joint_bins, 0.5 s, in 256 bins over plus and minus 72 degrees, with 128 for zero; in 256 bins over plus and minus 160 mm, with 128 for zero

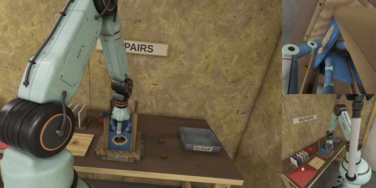R joints 21 25 126 7 21 -28, 343 -144 121, 0 0 -100, 100 0 0, 33, tips 0 -25 146, 21 13 146, -21 12 146. Torso joints 280. Base. Camera -339 -224 610, 93 -1 -37, 3 -100 9

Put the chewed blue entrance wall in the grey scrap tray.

128 128 128 128 128 128 40 128 134 128 124 126 128 132 125 128 128 128 128 128
